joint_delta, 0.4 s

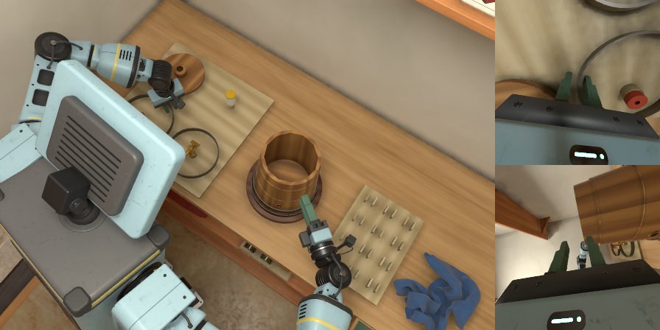R joints 88 84 -90 108 11 40 -23, 467 -295 1135, 46 89 0, 0 0 -100, 34. L joints 103 52 -113 99 85 -67 -58, 465 306 886, 0 0 -100, -96 28 0, 22. Torso joints 490. Base. Camera 108 -437 2292, 26 26 -93, 71 -70 0

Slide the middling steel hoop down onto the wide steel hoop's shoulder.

L500503502501503501497478
